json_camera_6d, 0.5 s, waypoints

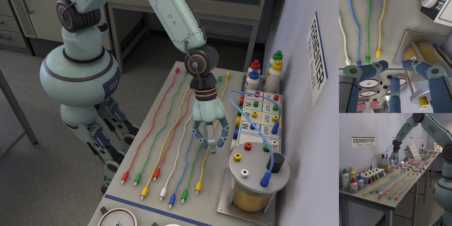R 127 95 799, 17 92 35, 80 8 -60, 31, tips 0 -23 146, 20 11 147, -21 11 147. Base. Camera 756, -1 -72 -69
{"arm": {"position": [0.127, 0.095, 0.799], "rotation": [0.577, -0.378, 0.724, 0.799, 0.079, -0.596], "gripper": 0.031, "thumb": [0.000, -0.023, 0.146], "index": [0.020, 0.011, 0.147], "middle": [-0.021, 0.011, 0.147]}, "base": [0.000, 0.000, 0.000]}

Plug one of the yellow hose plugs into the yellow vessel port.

{"arm": {"position": [0.094, 0.137, 0.782], "rotation": [0.331, -0.397, 0.856, 0.941, 0.206, -0.268], "gripper": 0.031, "thumb": [0.000, -0.023, 0.146], "index": [0.021, 0.012, 0.146], "middle": [-0.021, 0.011, 0.147]}, "base": [0.000, 0.000, 0.000]}
